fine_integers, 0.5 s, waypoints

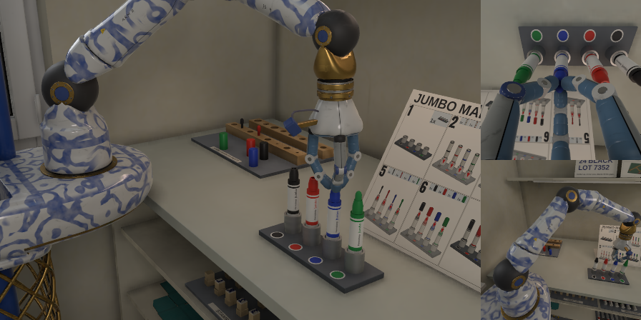R 348 -479 152, 2 -4 -100, 53 85 -3, 6, tips 0 -12 146, 8 4 146, -10 5 146. Base. Camera -291 -1138 522, 53 78 -34, 83 -56 -1
34841,-47865,15237,8621,29922,-545,572,0,-1192,14571,814,438,14554,-1003,545,14572,0,0,0

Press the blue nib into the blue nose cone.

35208,-47214,18069,8644,29960,-387,2232,0,-2110,14603,1721,965,14576,-1768,982,14604,-26,3,-4
